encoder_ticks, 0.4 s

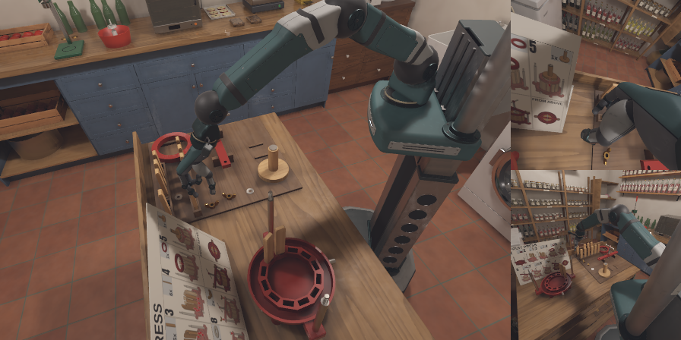R joints -36 52 68 39 37, 597 429 192, -33 20 -92, 94 9 -32, 22, tips 15 21 125, 16 72 126, 6 44 74. Torso joints 753. Base. Camera 330 876 774, 18 -68 -71, -98 -21 -5
1639,2634,2820,2488,2466,22,15,21,125,16,72,126,6,44,74,753,0,0,2048

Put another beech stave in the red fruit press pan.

1702,2700,2716,2440,2250,22,15,21,125,16,72,126,6,44,75,753,0,0,2048
